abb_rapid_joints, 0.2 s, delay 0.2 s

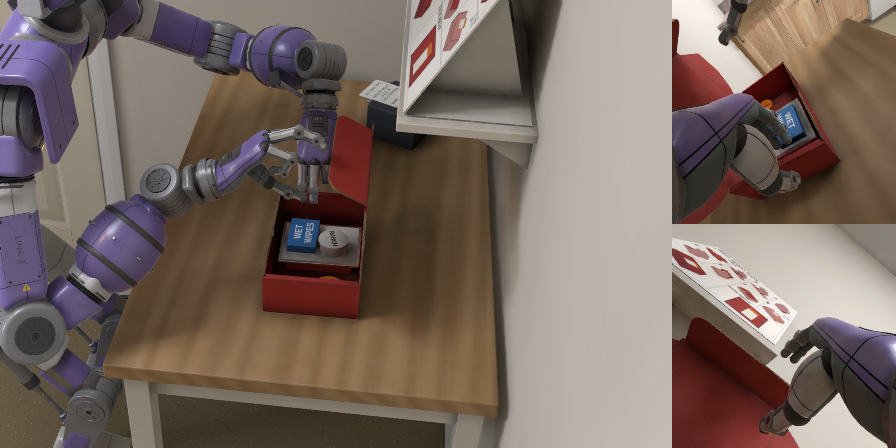R joints 33 28 -34 138 -57 -43 58, 498 -92 1023, 95 3 -30, 29 14 95, 80, tips 15 -1 124, 23 94 125, 6 94 125, -10 40 66. L joints 75 36 -42 103 -100 81 142, 484 75 865, 1 -1 -100, -8 100 -1, 38, tips 15 -22 124, 24 -74 125, 6 -76 125, -10 -41 62. Torso joints 380. Base. Camera 612 -1300 1892, -4 78 -63, 99 9 4
T_ROB_R: MoveAbsJ [32.7,27.8,-34.2,138.3,-57.2,-42.6,57.8], vmax, fine, tool0;
T_ROB_R: g_MoveTo 79.5;
T_ROB_R: Set_thumb [15.1,-0.5,124.1];
T_ROB_R: Set_index [23.2,93.7,125.3];
T_ROB_R: Set_middle [6.2,94.3,125.3];
T_ROB_R: Set_ring [-9.8,40.1,65.7];
T_ROB_L: MoveAbsJ [74.9,36.0,-42.3,102.8,-100.0,81.0,142.3], vmax, fine, tool0;
T_ROB_L: g_MoveTo 37.9;
T_ROB_L: Set_thumb [14.8,-21.8,124.1];
T_ROB_L: Set_index [23.7,-73.7,125.1];
T_ROB_L: Set_middle [5.8,-75.7,124.9];
T_ROB_L: Set_ring [-10.3,-40.5,62.2];
Set_torso [379.9];
Set_base [0.0,0.0,0.0];

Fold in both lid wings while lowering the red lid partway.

T_ROB_R: MoveAbsJ [26.6,48.7,-21.4,139.5,-53.1,-30.1,65.9], vmax, fine, tool0;
T_ROB_R: Set_thumb [15.1,-0.6,124.0];
T_ROB_R: Set_index [23.2,94.4,124.9];
T_ROB_R: Set_middle [6.2,93.5,124.6];
T_ROB_R: Set_ring [-9.8,40.1,65.8];
T_ROB_L: MoveAbsJ [67.9,44.9,-34.0,116.5,-102.5,71.0,144.3], vmax, fine, tool0;
T_ROB_L: g_MoveTo 80.7;
T_ROB_L: Set_thumb [14.8,1.1,124.7];
T_ROB_L: Set_index [23.6,-93.8,125.4];
T_ROB_L: Set_middle [5.8,-95.8,125.1];
T_ROB_L: Set_ring [-10.3,-40.4,66.0];
Set_base [0.0,0.1,0.0];
